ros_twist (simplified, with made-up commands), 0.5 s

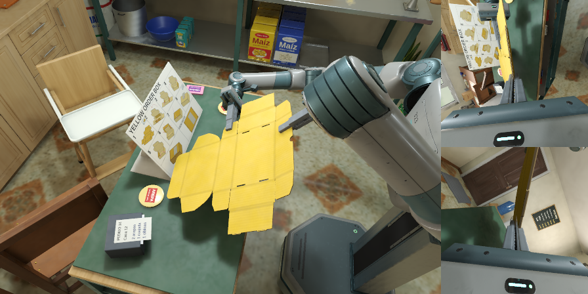R 647 -101 196, -12 99 0, 55 7 84, 2. L 465 -27 327, 61 8 -79, -78 -9 -62, 3. Base. Camera 524 606 1004, 13 -60 -79, -97 -24 2

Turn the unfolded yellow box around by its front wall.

right_twist: {linear: {x: 0.010, y: 0.001, z: 0.034}, angular: {x: 0.12, y: -0.94, z: 0.01}}
right_gripper: {position: 0.000}
left_twist: {linear: {x: 0.000, y: 0.000, z: 0.000}, angular: {x: 0.00, y: 0.00, z: 0.00}}
left_gripper: {position: 0.000}
cmd_vel: {linear: {x: 0.000, y: 0.000}, angular: {z: 0.000}}
